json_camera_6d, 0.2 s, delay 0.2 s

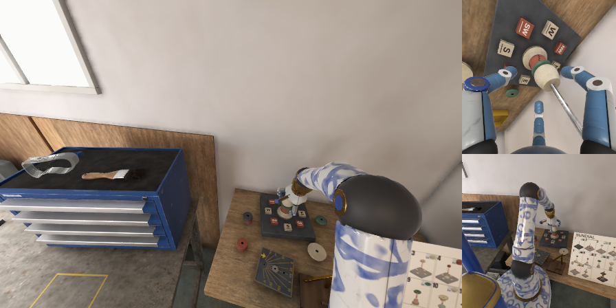R 280 225 769, 7 57 82, 14 -82 55, 82, tips 0 -49 147, 42 24 147, -42 24 146. Base. Camera 772, 0 -85 -53
{"arm": {"position": [0.280, 0.225, 0.769], "rotation": [-0.988, -0.074, 0.135, 0.137, -0.821, 0.554], "gripper": 0.082, "thumb": [0.000, -0.049, 0.147], "index": [0.042, 0.024, 0.147], "middle": [-0.042, 0.024, 0.146]}, "base": [0.000, 0.000, 0.000]}

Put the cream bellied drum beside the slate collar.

{"arm": {"position": [0.286, 0.218, 0.786], "rotation": [-0.994, -0.052, 0.098, 0.098, -0.828, 0.552], "gripper": 0.082, "thumb": [0.000, -0.049, 0.147], "index": [0.042, 0.025, 0.147], "middle": [-0.042, 0.024, 0.146]}, "base": [0.000, 0.000, 0.000]}
